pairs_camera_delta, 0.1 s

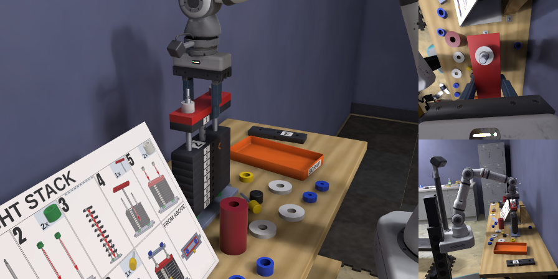R -14 -62 963, 1 92 39, -89 -17 42, 50. Camera 1378, 0 -92 -39

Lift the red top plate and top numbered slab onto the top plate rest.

position x=+1 y=-12 z=-6 rotation rx=+0.0 ry=-0.1 rz=+0.1 grip=-10
